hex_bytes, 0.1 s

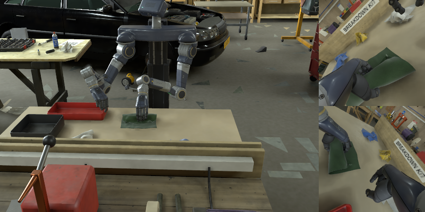R -344 817 1697, 0 100 0, 67 -1 -74, 11, tips 15 28 124, 15 65 125, 7 43 74, -10 40 66, -21 40 59. L -132 902 1754, 0 100 -7, 5 7 100, 49, tips 15 -15 124, 21 -79 126, 4 -79 125, -13 -79 121, -28 -81 110. Base. Camera 1744, 0 43 90, 100 1 0

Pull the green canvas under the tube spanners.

800800800800800800E20800800800800800800800800800800800800800800800800800800800800800816800800800800800800800800800800800800800800800800800800
